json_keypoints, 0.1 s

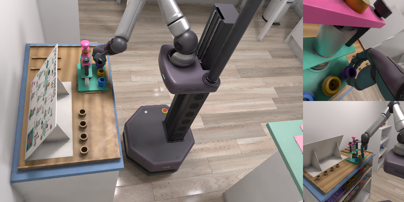R 448 -119 73, -1 -2 -100, 57 -82 1, 27, tips 15 24 124, 24 65 125, 7 66 126, -10 43 56, -22 42 51. Base. Camera 546 880 1116, -25 -55 -79, -97 19 17
{"arm": {"points": [449.2, -116.0, 192.5, 434.8, -99.5, 72.2, 461.7, -137.7, 72.9], "thumb": [14.9, 24.1, 124.4], "index": [24.1, 65.3, 125.2], "middle": [6.6, 66.3, 125.7], "ring": [-9.8, 42.6, 55.5], "little": [-21.9, 41.6, 51.0]}, "base": [0.0, 0.0, 0.000]}

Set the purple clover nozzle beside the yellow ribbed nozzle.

{"arm": {"points": [448.9, -116.0, 190.3, 438.8, -105.5, 70.1, 457.1, -131.6, 70.5], "thumb": [16.0, 42.9, 119.4], "index": [22.8, 57.6, 123.2], "middle": [6.2, 56.4, 121.8], "ring": [-10.7, 42.5, 55.6], "little": [-21.5, 41.6, 51.1]}}
